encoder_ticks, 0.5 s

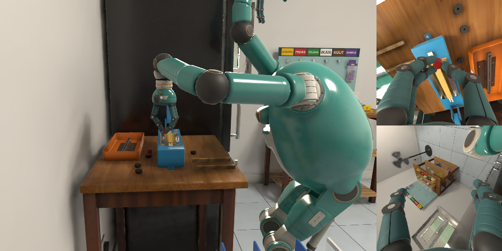R joints 160 -4 41 79 2 115 26, 120 -243 624, -49 -50 -71, 70 26 -66, 126, tips 0 -75 146, 12 74 147, -12 74 147. L joints 104 62 -59 94 -86 102 46, 539 190 142, 0 0 -100, 98 -17 0, 8, tips 0 12 145, 12 -14 147, -12 -12 146. Torso joints 394. Base. Camera 307 1211 381, 13 -97 -21, -99 -14 1
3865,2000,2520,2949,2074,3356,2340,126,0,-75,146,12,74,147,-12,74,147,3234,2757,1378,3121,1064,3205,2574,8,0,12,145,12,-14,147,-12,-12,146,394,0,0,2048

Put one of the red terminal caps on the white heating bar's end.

3865,2000,2520,2949,2074,3356,2340,126,0,-75,146,12,74,147,-12,74,147,3226,2783,1384,3184,1082,3202,2870,0,0,5,142,12,-7,144,-12,-6,144,394,0,0,2048
